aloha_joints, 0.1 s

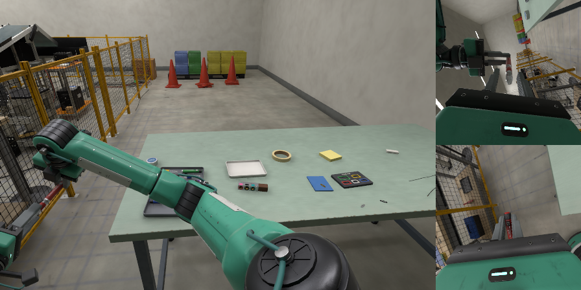R joints 59 37 -33 85 -141 95 89, 764 -372 179, 50 -10 -86, -81 -40 -42, 15. L joints 59 0 -67 66 131 -7 163, 719 -265 165, 43 -90 6, 46 16 -87, 40. Torso joints 628. Camera 98 -84 598, 40 -79 -46, -89 -46 0
[1.022, -0.008, -1.173, 1.143, 2.285, -0.125, 2.837, 0.36, 1.026, 0.639, -0.579, 1.488, -2.462, 1.665, 1.553, 0.13, 0.628]

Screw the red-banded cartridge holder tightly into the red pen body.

[1.015, -0.010, -1.160, 1.140, 2.287, -0.138, 2.829, 0.36, 1.026, 0.640, -0.579, 1.488, -2.462, 1.665, 1.553, 0.00, 0.628]
